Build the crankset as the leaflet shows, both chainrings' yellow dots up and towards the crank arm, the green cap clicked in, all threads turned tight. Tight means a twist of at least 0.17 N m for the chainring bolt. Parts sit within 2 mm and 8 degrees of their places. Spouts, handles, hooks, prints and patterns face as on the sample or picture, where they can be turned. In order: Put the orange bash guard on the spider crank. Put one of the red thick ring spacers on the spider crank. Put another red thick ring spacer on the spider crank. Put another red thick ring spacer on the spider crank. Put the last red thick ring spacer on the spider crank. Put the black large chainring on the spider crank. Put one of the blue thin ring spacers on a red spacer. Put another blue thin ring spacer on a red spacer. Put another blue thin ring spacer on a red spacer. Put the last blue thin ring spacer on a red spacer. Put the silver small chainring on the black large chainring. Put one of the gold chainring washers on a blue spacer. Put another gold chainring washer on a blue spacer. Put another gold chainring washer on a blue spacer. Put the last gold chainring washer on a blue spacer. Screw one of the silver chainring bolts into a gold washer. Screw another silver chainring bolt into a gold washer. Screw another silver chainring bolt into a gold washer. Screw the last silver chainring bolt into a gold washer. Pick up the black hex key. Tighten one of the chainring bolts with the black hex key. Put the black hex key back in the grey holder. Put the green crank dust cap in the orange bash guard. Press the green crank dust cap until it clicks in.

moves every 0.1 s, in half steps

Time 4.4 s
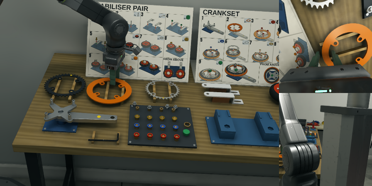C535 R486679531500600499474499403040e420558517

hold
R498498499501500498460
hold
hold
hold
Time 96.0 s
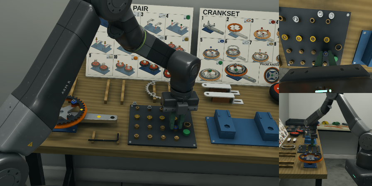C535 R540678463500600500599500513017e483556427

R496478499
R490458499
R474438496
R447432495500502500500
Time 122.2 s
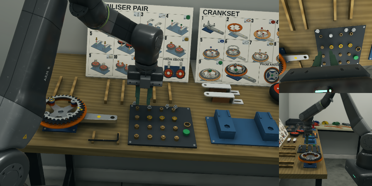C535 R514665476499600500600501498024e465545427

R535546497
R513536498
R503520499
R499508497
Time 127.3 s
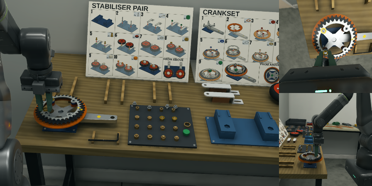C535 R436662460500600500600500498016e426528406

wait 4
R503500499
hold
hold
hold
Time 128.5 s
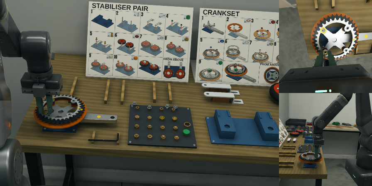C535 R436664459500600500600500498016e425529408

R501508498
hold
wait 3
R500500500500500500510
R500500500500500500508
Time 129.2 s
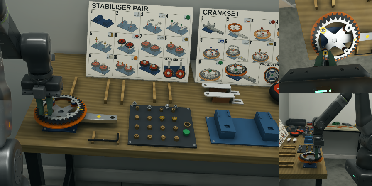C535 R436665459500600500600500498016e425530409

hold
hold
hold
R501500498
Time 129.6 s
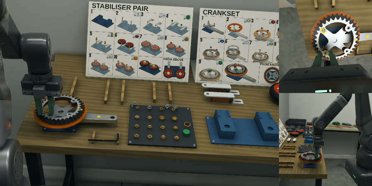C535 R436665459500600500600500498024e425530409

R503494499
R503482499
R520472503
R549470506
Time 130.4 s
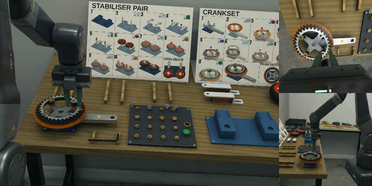C535 R460659463499600500600501498024e434529408

R608500517
R608500517
R606500518
R606500518
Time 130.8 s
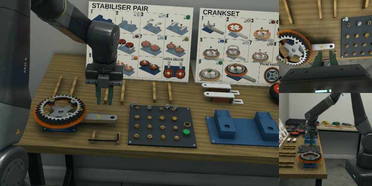C535 R481659467499600500600501498024e445533415

R606500516
R604500516
R604502518
R604508518
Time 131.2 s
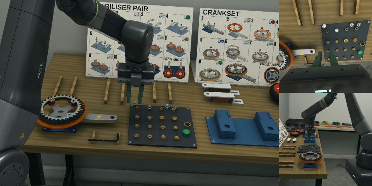C535 R508659472499600500600501498024e458539421

R598516516
R588522514
R572532511
R554546508
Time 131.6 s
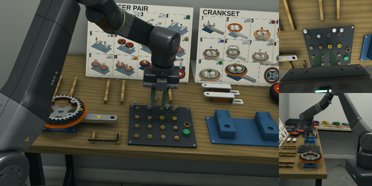C535 R527666475499600500600501498024e471548427

R534548505
R514536503
R503520499501500498500
R499508497
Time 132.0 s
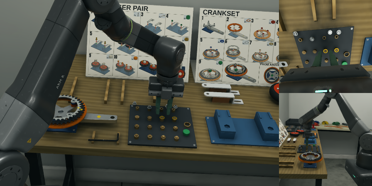C535 R530673476500600500600500498024e476554431

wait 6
R497498497
hold
hold
hold
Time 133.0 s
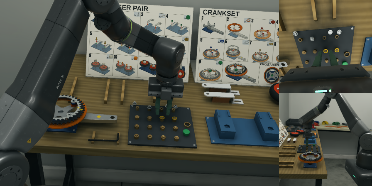C535 R530674476500600500600500498024e476554431

R497508497
R497516497
R499520497
R499518497
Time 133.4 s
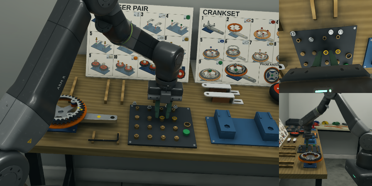C535 R530677475500600500600500498024e476555433

R499510497
hold
hold
R499498497500500500489
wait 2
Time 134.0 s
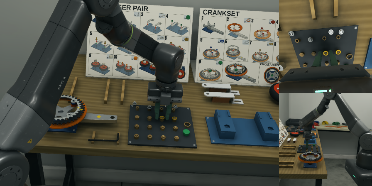C535 R530678475500600500600500498024e477556433

hold
R498490499
R498478499
R488458498
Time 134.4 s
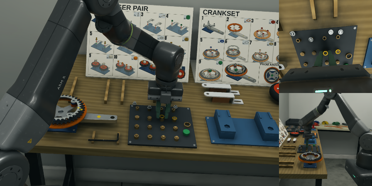C535 R530676475500600500600500498017e476555432

R473436499
R448430499
R420442501
R401458501
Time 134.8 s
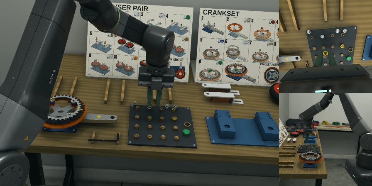C535 R519663476500600500600500498017e466545426

R392472500
R390484501
R390492501
R390496501
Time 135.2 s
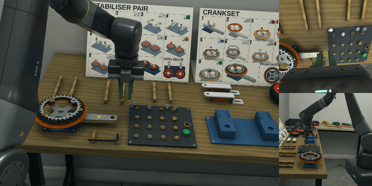C535 R495659476500600500600500498017e452538422

R390498501
R390498501
R390498501
R396500501
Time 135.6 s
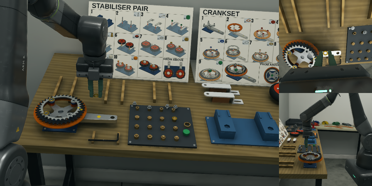C535 R473659477500600500600500498017e440534419

R407504501
R430508500
R462512500
R485510499
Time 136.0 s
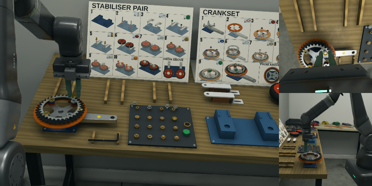C535 R456660477500600500600500498017e434534419

R496506499
hold
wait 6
R501500498
hold
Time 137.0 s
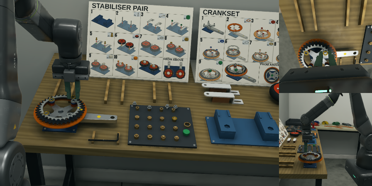C535 R455662478500600500600500498017e434534419

hold
hold
R499506497
R499512497
R499514497
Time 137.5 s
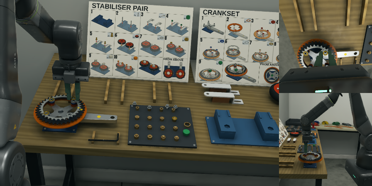C535 R455663477500600500600500498017e434535421

R501512498
R501506498
hold
hold
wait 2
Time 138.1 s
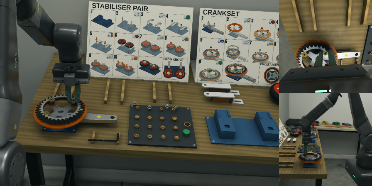C535 R455665477500600500600500498017e434535422

R499500497500500500510
R499500497500500500507
hold
hold
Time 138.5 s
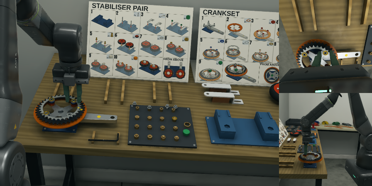C535 R455665477500600500600500498025e434535422

R501492498
R503480499
R522472499
R554470497
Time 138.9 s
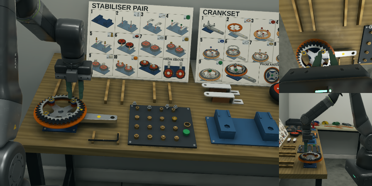C535 R457662477500600500600500498024e435534420

R582478496
R598488497
R607496495
R609500494
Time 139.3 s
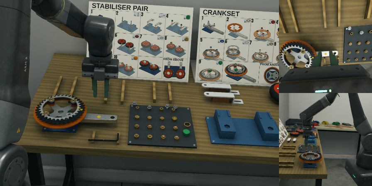C535 R481659477499600500600501498024e444535420

R609500496
R609498496
R609498496
R609500496
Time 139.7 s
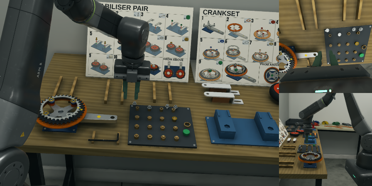C535 R502659476499600500600501498024e456540423

R609502496
R607506495
R601514495
R592522497
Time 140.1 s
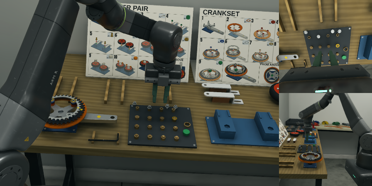C535 R526661476499600500600501498024e470547426

R577532496
R560544497
R537546497
R515538499
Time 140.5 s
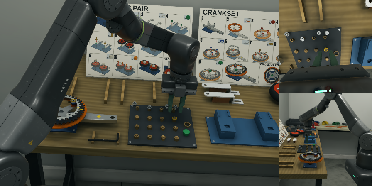C535 R540670475499600500600501498024e480556431

R503522499
R499508497
R499502497
hold
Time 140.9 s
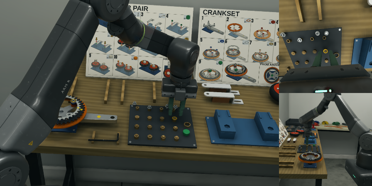C535 R541674475500600500600500498024e482558432

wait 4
R496496499
hold
hold
hold
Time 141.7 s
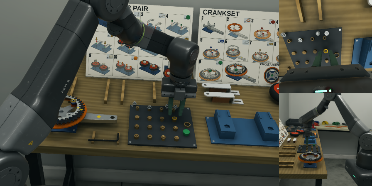C535 R540673475500600500600500498024e481558432

R499508497
R499518497
R499522497
R499518497
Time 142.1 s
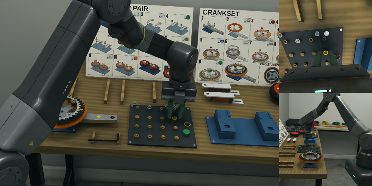C535 R540677475500600500600500498024e482559433

R497510497
hold
R498498499
R498496499500500500489
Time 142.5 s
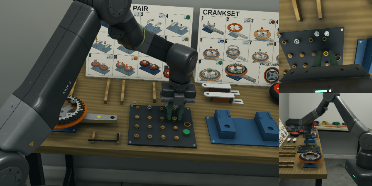C535 R540678475500600500600500498024e483560433

hold
R499498497
hold
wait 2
R499496497
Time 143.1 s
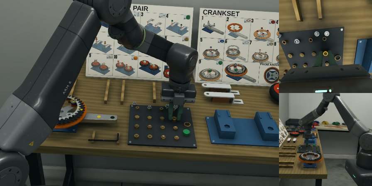C535 R540678475500600500600500498017e483560433

R499486497
R494468498
R480446496
R461432491
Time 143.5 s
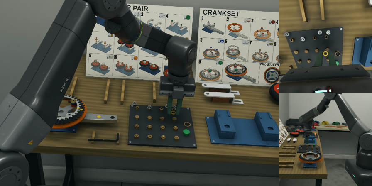C535 R539672475500600500600500498017e480556431

R433434486
R411448483
R399466479
R394480477
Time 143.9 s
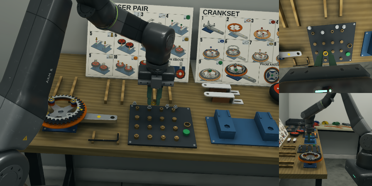C535 R518660471500600500600500498017e467544424

R391488479
R391492479
R391496479
R391498479
